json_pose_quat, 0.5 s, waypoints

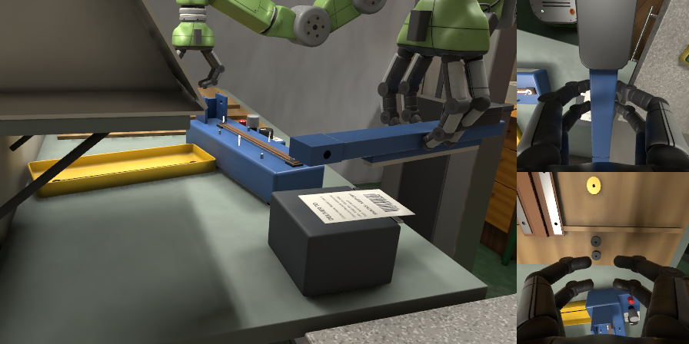R 490 -252 97, 1 7 -100, -98 19 0, 28, tips 18 -22 131, 18 22 131, -18 22 131, -18 -21 130. L 483 395 160, 0 0 -100, 1 100 0, 29, tips 18 22 146, 18 -23 146, -18 -23 146, -18 22 146. Base. Camera 926 731 292, -50 -79 -35, -85 52 5
{"right": {"position": [0.490, -0.252, 0.097], "rotation": [0.027, -0.636, 0.771, 0.022], "gripper": 0.028, "thumb": [0.018, -0.022, 0.131], "index": [0.018, 0.022, 0.131], "middle": [-0.018, 0.022, 0.131], "ring": [-0.018, -0.021, 0.130]}, "left": {"position": [0.483, 0.395, 0.160], "rotation": [0.001, 0.004, 1.000, -0.001], "gripper": 0.029, "thumb": [0.018, 0.022, 0.146], "index": [0.018, -0.023, 0.146], "middle": [-0.018, -0.023, 0.146], "ring": [-0.018, 0.022, 0.146]}, "base": [0.000, 0.000, 0.000]}

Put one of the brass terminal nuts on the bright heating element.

{"right": {"position": [0.483, -0.348, 0.043], "rotation": [0.014, -0.624, 0.781, 0.011], "ring": [-0.018, -0.022, 0.131]}, "left": {"position": [0.483, 0.395, 0.161], "gripper": 0.014, "thumb": [0.018, -0.011, 0.129], "index": [0.019, 0.023, 0.118], "middle": [-0.017, 0.023, 0.118], "ring": [-0.017, -0.024, 0.118]}}
